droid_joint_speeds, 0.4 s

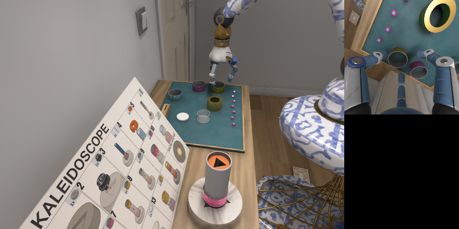R joints 0 27 2 106 -1 47 -27, 507 12 897, 0 1 -100, 88 48 0, 73, tips 0 -45 147, 39 22 146, -38 22 146. Torso joints 499. Base. Camera 158 806 1364, 49 -63 -61, -81 -58 -5

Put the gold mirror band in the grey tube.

[0.08, 0.07, -0.01, -0.07, 0.01, 0.00, -0.10, 0.48, 0.000, 0.000, 0.000, 0.000, 0.000, 0.000, 0.000, 0.000, 0.000, 0.000, 0.000, 0.000, 0.000]
